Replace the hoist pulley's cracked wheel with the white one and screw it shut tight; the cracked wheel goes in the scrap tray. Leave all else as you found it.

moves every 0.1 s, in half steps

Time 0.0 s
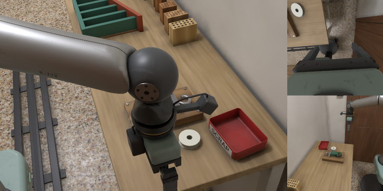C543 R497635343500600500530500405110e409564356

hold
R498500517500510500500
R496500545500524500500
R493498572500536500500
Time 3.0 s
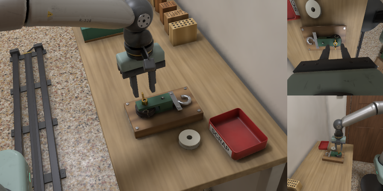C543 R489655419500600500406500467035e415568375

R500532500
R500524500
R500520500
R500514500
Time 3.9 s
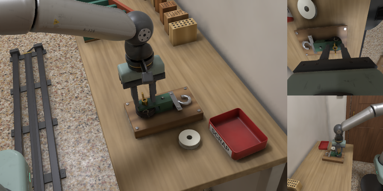C543 R488663419500600500405500470035e417569376

hold
hold
hold
R500500500500476500500
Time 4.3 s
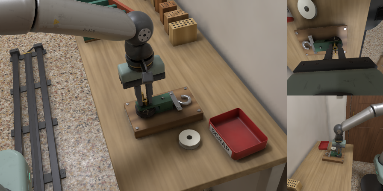C543 R488663419500600500405500470016e417569376

R500500500500432500500
R500500500500400500500
R500500500500390500500
R498500499500390500500
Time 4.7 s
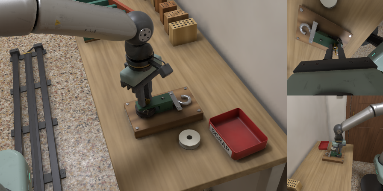C543 R489663419500600500435500424016e418569375

R498500499500392500500
R499500497500416500500
R499500497499458502500
hold
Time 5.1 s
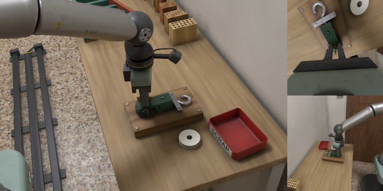C543 R489662419500600501497501400016e419569373

hold
R499500497498502499534
hold
hold
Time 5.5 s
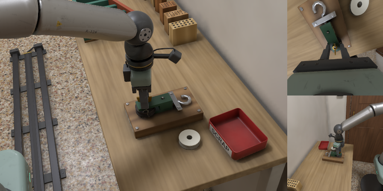C543 R489663419500600500499500400033e419569373

hold
R497498501
R489490513
R487482522
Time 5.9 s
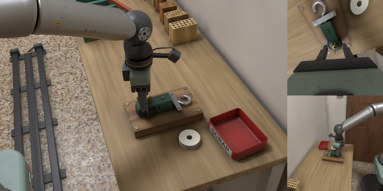C543 R488662420500600500499500400050e418568373

R513486520500508500500
R542496510500518500500
R548502517500522500500
R534500530500522500500
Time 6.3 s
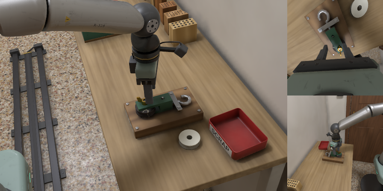C543 R493660423500600500490500401050e423571376

R510500538500520500500
R488498539502520501500
R466498528500520500500
R456500512501520498500
